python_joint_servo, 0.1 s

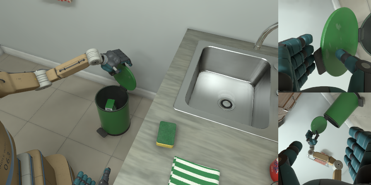R joints -13 22 118 94 -53 149, 416 -128 513, 51 82 -24, -72 26 -64, 118, tips 0 -74 181, 43 70 184, 14 70 184, -14 70 184, -43 70 184. L joints 39 41 88 18 -71 25, 768 481 594, 68 26 -69, -68 -15 -72, 56, tips 0 42 180, 43 -39 183, 14 -39 183, -14 -39 183, -43 -39 183. Torso joints 174. Camera 477 -531 1550, 24 60 -76, 93 -38 0
right.servo_j([-0.226, 0.383, 2.066, 1.632, -0.919, 2.605])
right.gripper.move(0.118)
right.move_thumb(0.000, -0.074, 0.181)
right.move_index(0.043, 0.070, 0.184)
right.move_middle(0.014, 0.070, 0.184)
right.move_ring(-0.014, 0.070, 0.184)
right.move_little(-0.043, 0.070, 0.184)
left.servo_j([0.679, 0.719, 1.540, 0.316, -1.239, 0.431])
left.gripper.move(0.056)
left.move_thumb(0.000, 0.042, 0.180)
left.move_index(0.043, -0.039, 0.183)
left.move_middle(0.014, -0.039, 0.183)
left.move_ring(-0.014, -0.039, 0.183)
left.move_little(-0.043, -0.039, 0.183)
torso.move(0.174)

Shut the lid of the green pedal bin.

right.servo_j([-0.226, 0.383, 2.066, 1.634, -0.919, 2.603])
right.gripper.move(0.119)
right.move_thumb(0.000, -0.073, 0.181)
right.move_index(0.043, 0.071, 0.184)
right.move_middle(0.014, 0.071, 0.184)
right.move_ring(-0.014, 0.071, 0.184)
right.move_little(-0.043, 0.071, 0.184)
left.servo_j([0.643, 0.702, 1.559, 0.290, -1.204, 0.448])
left.move_thumb(0.000, 0.043, 0.180)
left.move_index(0.043, -0.040, 0.183)
left.move_middle(0.014, -0.040, 0.183)
left.move_ring(-0.014, -0.040, 0.183)
left.move_little(-0.043, -0.040, 0.183)
